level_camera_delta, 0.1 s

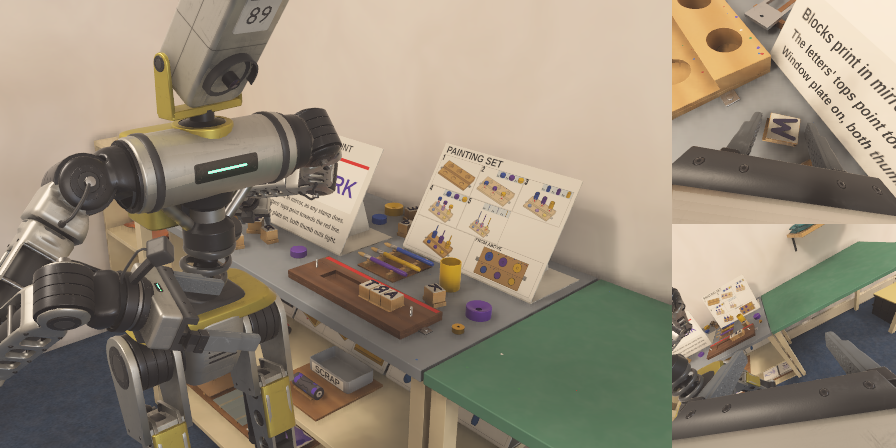R -134 438 796, 77 38 51, 48 18 -86, 110. L -229 743 1892, 7 72 69, 99 1 -11, 60. Base. Camera 1579, 0 37 93, 100 0 0

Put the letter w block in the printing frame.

R500500500 L500503500500500500500 B500500500
